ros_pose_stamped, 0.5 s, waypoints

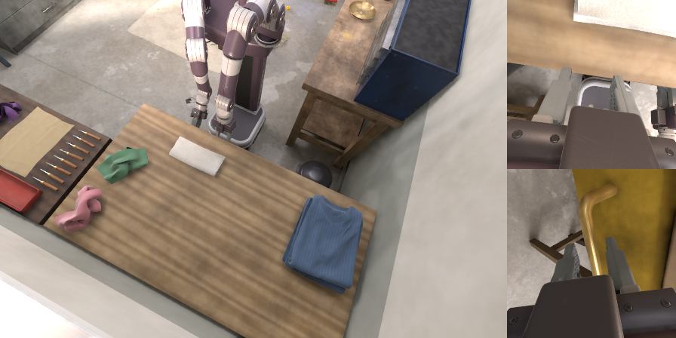R 466 -36 705, 69 0 -73, 73 1 69, 34. L 521 196 903, 15 0 -99, 0 -100 0, 47. Base. Camera 984 505 1884, -35 -10 -93, -44 90 7
right_pose: {position: {x: 0.4656, y: -0.0360, z: 0.7049}, orientation: {x: 0.653, y: 0.661, z: 0.260, w: 0.262}}
right_gripper: {position: 0.0343}
left_pose: {position: {x: 0.5209, y: 0.1959, z: 0.9026}, orientation: {x: -0.997, y: 0.001, z: -0.073, w: 0.000}}
left_gripper: {position: 0.0473}
base: {forward: 0.0000, left: 0.0000, turn_left: 0.000}

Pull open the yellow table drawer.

right_pose: {position: {x: 0.4731, y: -0.0352, z: 0.6990}, orientation: {x: 0.654, y: 0.661, z: 0.260, w: 0.261}}
left_pose: {position: {x: 0.5206, y: 0.1957, z: 0.9026}, orientation: {x: -0.997, y: 0.001, z: -0.073, w: 0.000}}
base: {forward: -0.0001, left: 0.0000, turn_left: 0.000}
